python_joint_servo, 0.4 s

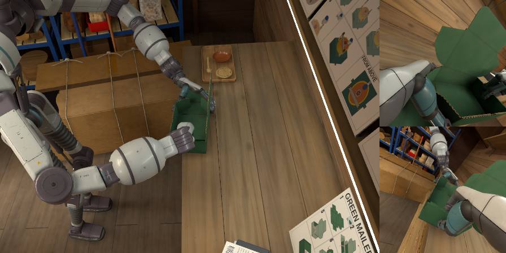R joints 52 41 -53 86 96 -62 -62, 666 -128 49, 3 17 -99, 8 98 17, 0, tips 22 45 152, 25 70 152, 9 57 77. L joints 61 51 -87 92 24 3 109, 678 92 35, 0 -87 -49, -100 -1 0, 119, tips 20 29 142, 29 -147 143, 6 -145 146. Torso joints 559. Base. Camera 826 -1171 1278, -9 68 -73, 100 8 -5
right.servo_j([0.915, 0.714, -0.930, 1.503, 1.675, -1.077, -1.079])
right.gripper.move(0.000)
right.move_thumb(0.022, 0.045, 0.152)
right.move_index(0.025, 0.070, 0.152)
right.move_middle(0.009, 0.057, 0.077)
left.servo_j([1.059, 0.887, -1.523, 1.612, 0.426, 0.045, 1.906])
left.gripper.move(0.119)
left.move_thumb(0.020, 0.029, 0.142)
left.move_index(0.029, -0.147, 0.143)
left.move_middle(0.006, -0.145, 0.146)
torso.move(0.559)
base.move(0.000, 0.000, 0.000)

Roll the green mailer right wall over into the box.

right.servo_j([0.913, 0.708, -0.932, 1.488, 1.677, -1.079, -1.085])
right.move_thumb(0.026, 0.076, 0.139)
right.move_index(0.029, 0.044, 0.141)
right.move_middle(0.009, 0.055, 0.080)
left.servo_j([1.069, 0.886, -1.527, 1.613, 0.426, 0.043, 1.907])
left.move_thumb(0.021, 0.029, 0.142)
left.move_index(0.030, -0.144, 0.144)
torso.move(0.558)
